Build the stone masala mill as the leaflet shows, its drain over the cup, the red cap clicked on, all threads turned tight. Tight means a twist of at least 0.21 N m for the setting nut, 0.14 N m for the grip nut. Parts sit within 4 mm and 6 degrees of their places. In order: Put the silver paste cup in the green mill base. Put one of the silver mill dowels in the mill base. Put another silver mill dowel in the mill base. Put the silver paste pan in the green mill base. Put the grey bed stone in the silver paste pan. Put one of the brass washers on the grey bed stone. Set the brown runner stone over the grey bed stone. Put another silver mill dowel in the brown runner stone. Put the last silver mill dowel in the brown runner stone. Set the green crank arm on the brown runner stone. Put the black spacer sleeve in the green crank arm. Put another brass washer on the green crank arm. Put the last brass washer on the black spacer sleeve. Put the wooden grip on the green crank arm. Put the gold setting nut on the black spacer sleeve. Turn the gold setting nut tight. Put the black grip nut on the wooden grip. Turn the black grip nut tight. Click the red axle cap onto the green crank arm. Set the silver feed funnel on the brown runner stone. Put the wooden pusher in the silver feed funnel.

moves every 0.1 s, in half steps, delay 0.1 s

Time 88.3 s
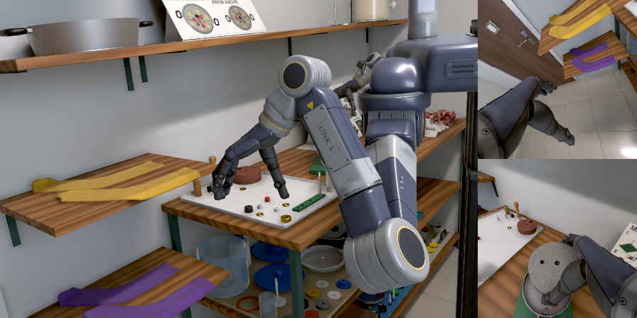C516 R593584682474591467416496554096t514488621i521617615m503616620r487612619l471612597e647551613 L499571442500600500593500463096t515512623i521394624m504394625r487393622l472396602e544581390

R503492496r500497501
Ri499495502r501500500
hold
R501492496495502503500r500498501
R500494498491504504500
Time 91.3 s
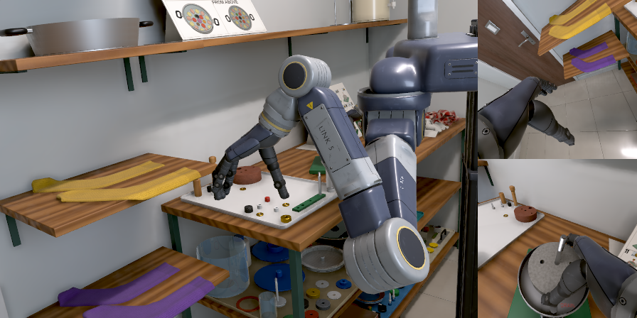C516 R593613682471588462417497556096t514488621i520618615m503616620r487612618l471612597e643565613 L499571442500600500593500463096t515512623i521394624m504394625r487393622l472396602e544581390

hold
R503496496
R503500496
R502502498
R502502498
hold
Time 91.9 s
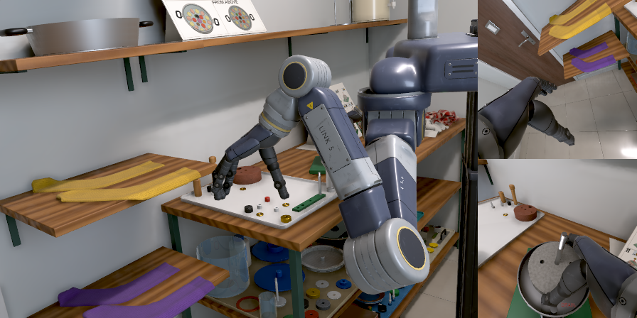C516 R593615682471588462417497556096t514488621i521618615m503616620r487612618l471612597e642566613 L499571442500600500593500463096t515512623i521394624m504394625r487393622l472396602e544581390

hold
hold
R503500496
R503506496
R503510496
R502510498
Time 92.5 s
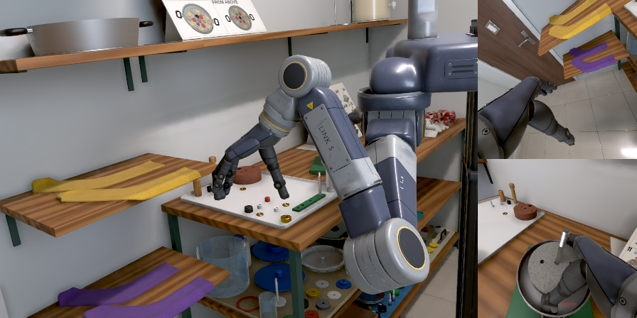C516 R593617682471588462417497556096t514488621i521618615m503616620r487612618l471612597e642567613 L499571442500600500593500463096t515512623i521394624m504394625r487393622l472396602e544581390

hold
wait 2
R503498496t500516503i499496501m501489502
Rt500505502i500499501m500496501r500499500
R500496498t500499500i500501500m500501500r500501499l500501499
R498496498t500498498i500502498m500502498r500502499l500502498
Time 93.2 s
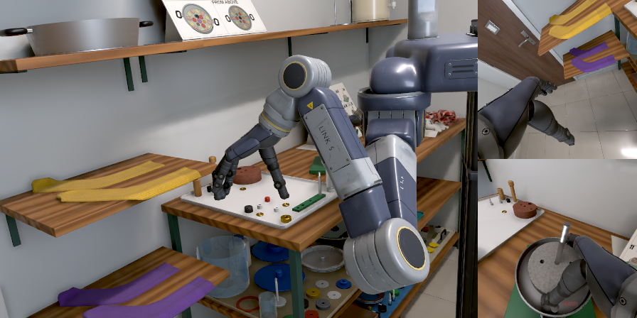C516 R593618682471588462417497556096t514487621i520619615m503617620r486613618l472612597e641567614 L499571442500600500593500463096t515512623i521394624m504394625r487393622l472396602e544581390

R498498498t500498498i500502498m501502498r500503498l500503498
R498500500r500502499l500502499
R496500501i500498501l499502498
R495498503i500496503l499502498
Ri500494505l498506495
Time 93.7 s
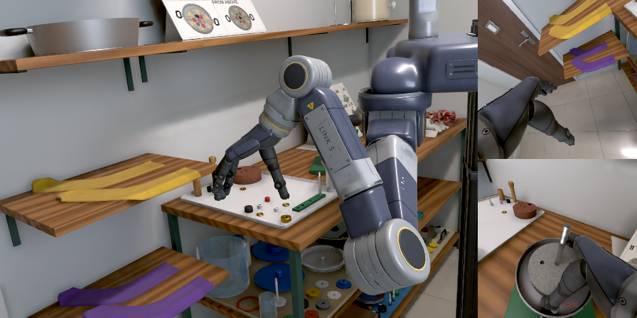C516 R592618682471588462417496556096t514483619i520619615m504619618r487615616l473611598e640568614 L499571442500600500593500463096t515512623i521394624m504394625r487393622l472396602e544581390

R496496501500498500500t500502501i500495504l498505496
R498480502t501502501e499484506
R500460502i500496502l498505496e508478501
R500442500t501503502l499502498e514472499
R500432498t500502501i501500500m500501499r500501499e514466499
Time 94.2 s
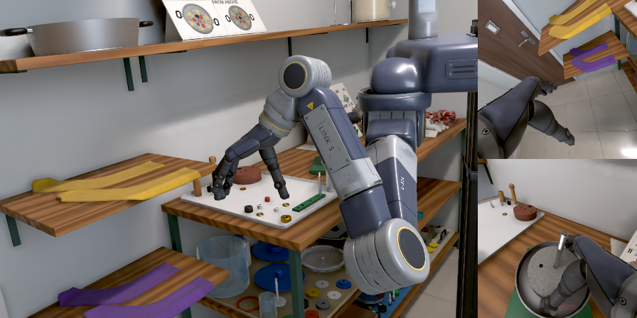C516 R592611683471588462417496555096t515485620i520613619m504619618r487615616l471616594e642563614 L499571442500600500593500463096t515512623i521394624m504394625r487393622l472396602e543581390

R503424496500500500500t499494498i501503499r500504498l501501499
R503420496t499492496i500504498r501504498l501501499
R502434498t499492496i500504498m500499500
R500454498
R500476498t501498499
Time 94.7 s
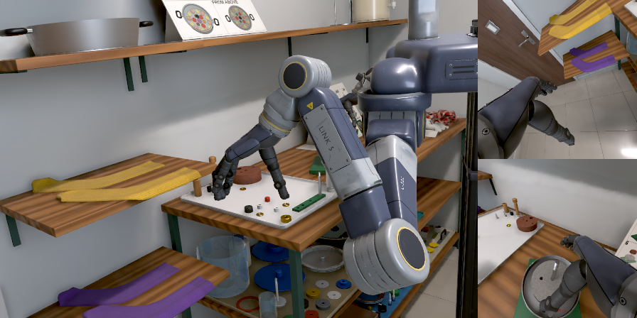C516 R592593683471588463417496555096t514476616i521618617m504619617r487619614l472616593e644555615 L499571442500600500593500463096t515512623i521394624m504394625r487393622l472396602e543581390

hold
hold
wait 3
R502500498
hold
hold
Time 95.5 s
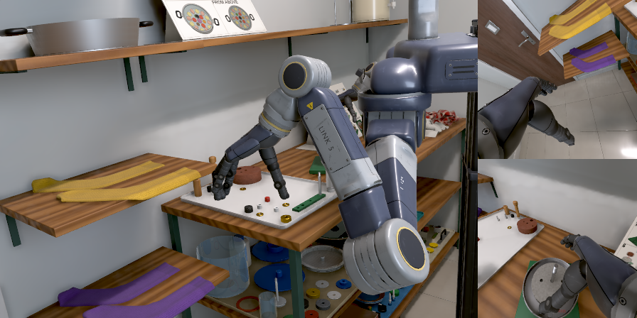C516 R592592683471588462417496555096t515476616i521618617m504619617r488619614l472616593e644555615 L499571442500600500593500463096t515512623i521394624m504394625r487393622l472396602e543581390

hold
Rm500499501
Rt500502502i498497503m500488503r500492502l500498502
Rt501506504i496493505m501449494r500459502l501479512
Rt500511506i495489506m502432470r501428478l504444509
Rt502510505i496490504m502447456r502437453l507429480
Rt502506503m502478470r501468457l506451454
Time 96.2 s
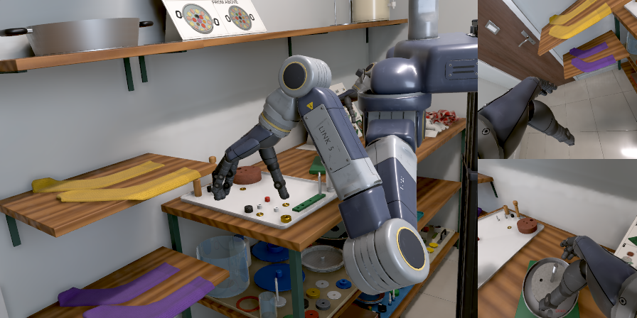C516 R592592683471588462417496555078t516485622i516608623m505549590r489547592l476557600e644555615 L499571442500600500593500463096t515512623i521394624m504394625r487393622l472396602e543581390

Rt500502501l502483463
Rm500499494l501498485
Rt498500500r501500498l501500498
Rt499500500r500500498l500500498
Rr500500498l500500498
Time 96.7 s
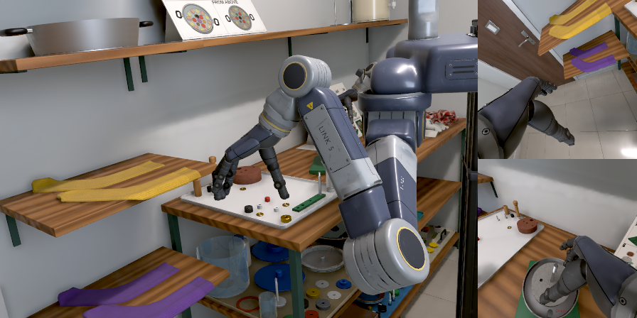C516 R592592683471588462417496555072t515487623i515605623m506544574r490540570l479539562e644555615 L499571442500600500593500463096t515512623i521394624m504394625r487393622l472396602e543581390

Rr500500498l500500498
Rr500500498l500500498
Rr500500498
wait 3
R485488491502496498500t500505501i500488502
R466480484505490497500t500512502i500481497
R443488475509484496500t500513501i500484494e498488502
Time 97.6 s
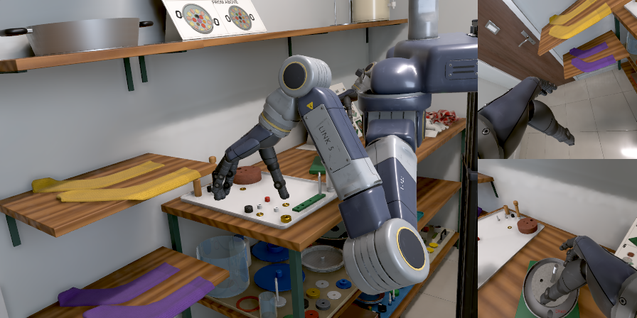C516 R588590681473589463415496552059t515493624i515592624m506544574r490540566l478539559e643554615 L499571442500600500593500463096t515512623i521394624m504394625r487393622l472396602e543581390

R423504466511480494500t500511498i501486484
R408518459514478492500t500510492i501489486
R400528455514476492500t500512485i501490492
R397532453513476494500t500510485i500497498
R399534453513478496500t501511490i501495500e465510516
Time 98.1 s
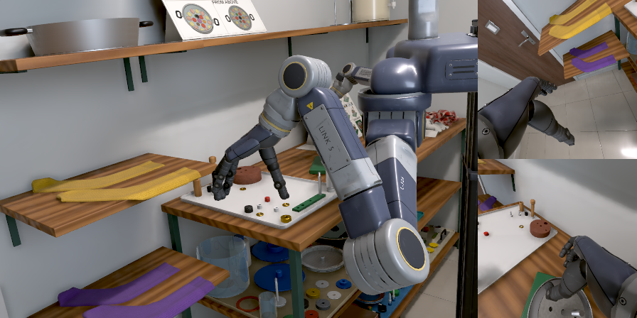C516 R563596671487594469405498532030t516514611i516574608m506544574r490540566l478539559e638556617 L499571442500600500593500463096t515512623i521394624m504394625r487393622l472396602e543581390

R400538455513478496500t500504499i500498499
R402540456513478496500t500505500i501492497m500500498r500501498l501500499
R403542454514478499500t500504499i500499500m500499500r500501500l501500500
R402542456514478499500t501500498m500500501e443512514
R404544456513480498500t501502498m500500501r500500501l500500501e437510513
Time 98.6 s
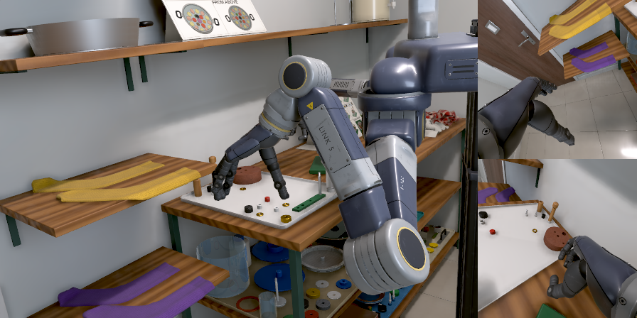C516 R536608659496598480401498511020t516521607i517570607m506543574r490541566l479539559e624560622 L499571442500600500593500463096t515512623i521394624m504394625r487393622l472396602e544581390

R404546456513480498500t500503498i500496499m500500499r500500499l500500499e431516508
R404546456514478501500t500502500i500501500m501500500r500499500l500500501e426518505
R406548456514478501500i500501500m500500501l500500501e423518500
R408550457514480501500m500500501e420520495
R410550457514480503500e416520491
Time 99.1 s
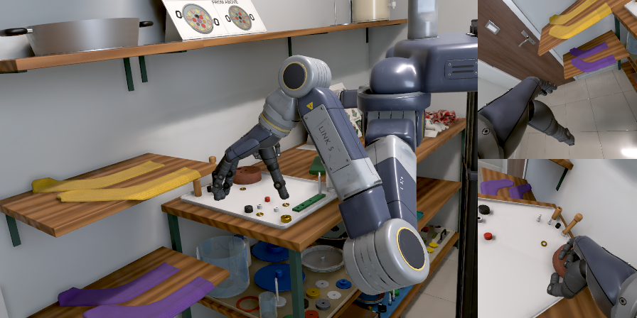C516 R509622648500600491400499491019t517523607i517570607m506544575r490540566l479539560e603564623 L499571442500600500593500463096t515512623i521394624m504394625r487393622l472396602e544581390

R418546461512480502500r500501500l500500499
R431542467512484502500
R451534477508490501500
R470524486504496501500
R487512494502498502500
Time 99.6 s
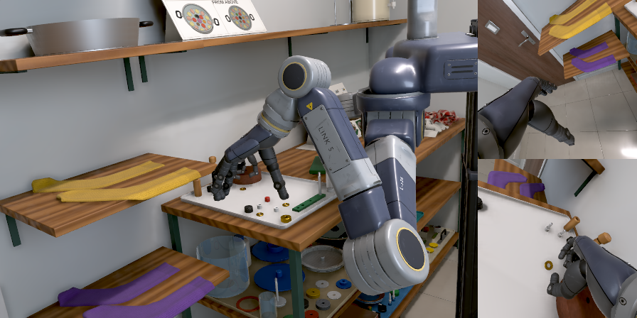C516 R492633641500600499402500478019t517523607i517570607m506543575r490540566l478539559e586569618 L499571442500600500593500463096t515512623i521394624m504394625r487393622l472396602e544581390

hold
R502498498
hold
R502500498
R502512500
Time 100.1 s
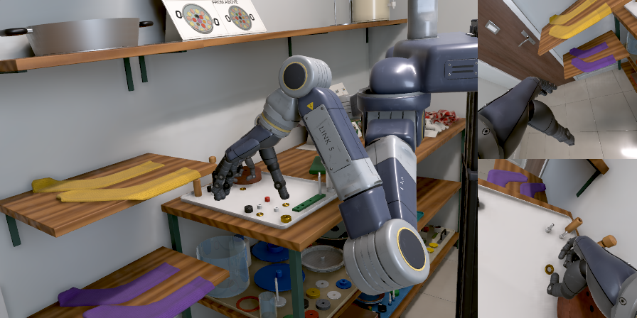C516 R491633640499600499403499478019t517523607i517570607m506543575r490540566l478539559e586570618 L499571442500600500593500463096t515512623i521394624m504394625r487393622l472396602e544581390

R502524500
R500530498
R502528500
R502524500
R502522498
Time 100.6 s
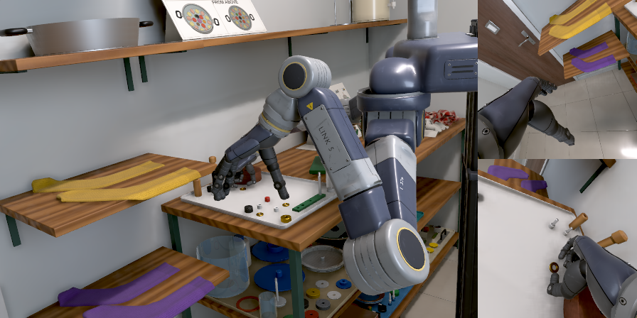C516 R491641641499600499403499478019t517523607i517570607m506543575r490540566l478539559e584574616 L499571442500600500593500463096t515512623i521394624m504394625r487393622l472396602e544581390

R502514498
Rt500504500i500496500
Rt501505501
Ri501496501
Rt501503501i501496501
